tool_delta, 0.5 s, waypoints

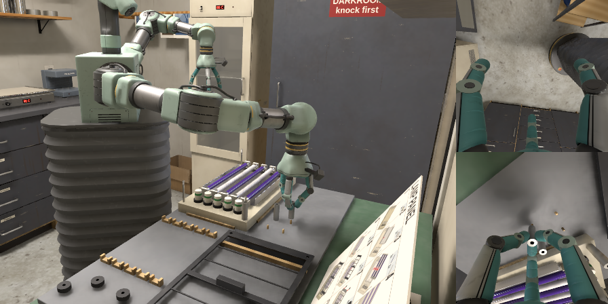R 188 433 898, 0 100 0, -100 0 -2, 11, tips 0 -13 146, 12 7 146, -11 7 146. L -97 218 1667, 0 100 0, 19 0 -98, 142, tips 0 82 147, 71 -41 147, -71 -41 147. Base. Camera 1359, 1 30 95, 100 -2 0

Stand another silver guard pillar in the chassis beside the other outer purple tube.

R442518420500500500489t500507497i492495496m509495495 L500500500500500500500 B500500500
